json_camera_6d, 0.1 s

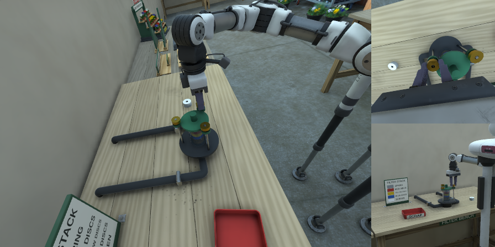R 48 -70 556, 18 69 70, 11 69 -71, 28. Base. Camera 534, -19 -69 -70
{"arm": {"position": [0.048, -0.070, 0.556], "rotation": [0.977, -0.207, -0.052, 0.109, 0.692, -0.714], "gripper": 0.028}, "base": [0.000, 0.000, 0.000]}

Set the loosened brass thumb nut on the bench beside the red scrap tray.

{"arm": {"position": [0.048, -0.071, 0.555], "rotation": [0.953, -0.300, 0.047, 0.242, 0.657, -0.714], "gripper": 0.000}, "base": [0.000, 0.000, 0.000]}
